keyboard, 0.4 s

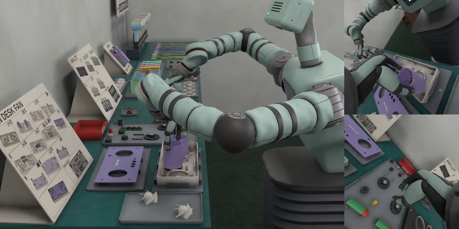R -14 487 1752, 0 100 0, -100 0 4, 15, tips 13 20 104, 13 59 105, 5 37 62. L -4 488 1325, 0 100 0, -43 0 -90, 35, tips 13 -7 104, 12 -70 105, 5 -38 52. Base. Camera 618, 0 29 96, 100 1 0

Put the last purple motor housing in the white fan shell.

L> d11 f22 w29 e22 x16 thumb -1 0 1 index 1 0 0
